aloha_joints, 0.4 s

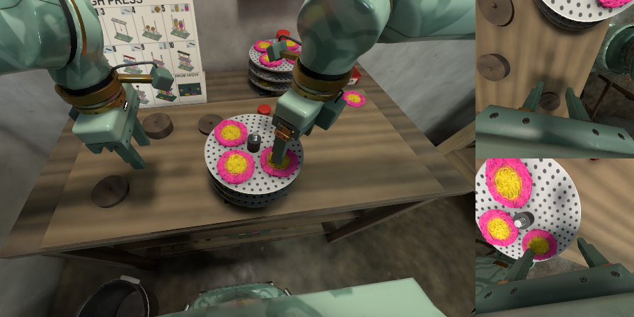R joints 122 41 -93 127 -110 108 12, 413 -139 153, 0 0 -100, 63 -77 0, 85. L joints 113 42 -85 124 139 -117 32, 433 149 145, 0 0 -100, -100 -1 0, 44. Torso joints 191. Base. Head -7 56. Camera 205 -8 430, 55 -7 -83, -12 -99 0
[1.964, 0.733, -1.478, 2.156, 2.431, -2.049, 0.563, 0.40, 2.137, 0.717, -1.626, 2.212, -1.912, 1.878, 0.201, 0.77, 0.191, 0.000, 0.000, 0.000, -0.121, 0.981]

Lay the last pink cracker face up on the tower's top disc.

[1.964, 0.733, -1.478, 2.155, 2.431, -2.050, 0.563, 0.40, 2.132, 0.909, -1.699, 2.042, -1.993, 1.893, 0.193, 0.77, 0.191, 0.000, 0.000, 0.000, -0.121, 0.981]
